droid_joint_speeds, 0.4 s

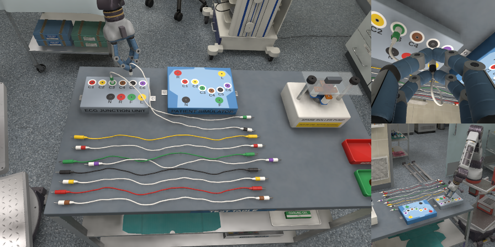R joints -21 29 105 -27 53 27, 800 99 119, 7 -36 -93, 98 20 -1, 0, tips 18 -6 146, 18 5 146, -18 8 147, -18 -9 147. Torso joints 417. Base. Camera 705 -570 767, 25 49 -84, 93 -35 8

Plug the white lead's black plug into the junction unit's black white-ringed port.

[-0.02, 0.02, 0.01, -0.07, -0.01, 0.07, 1.00, 0.000, 0.000, 0.000, 0.000, 0.000, 0.000, 0.000, 0.000, 0.000, 0.000, 0.000, 0.000, 0.000, 0.000, 0.000, 0.000]
